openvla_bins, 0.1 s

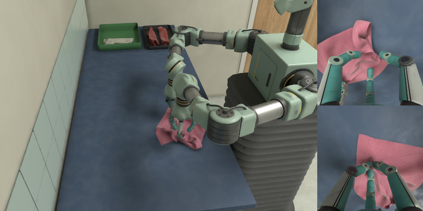R 72 19 1369, 0 79 61, 76 40 -52, 2, tips 0 -4 148, 8 9 149, -9 7 147. L 98 108 1197, 0 80 61, -22 59 -78, 51, tips 0 33 147, 29 -17 147, -29 -17 147. Base. Camera 874, 0 -80 -61

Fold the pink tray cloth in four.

128 128 128 128 128 128 42 128 128 128 128 128 128 128 128 128 126 123 124 127 127 132 91 128 128 128 128 128 128 128 128 128 128 128 128
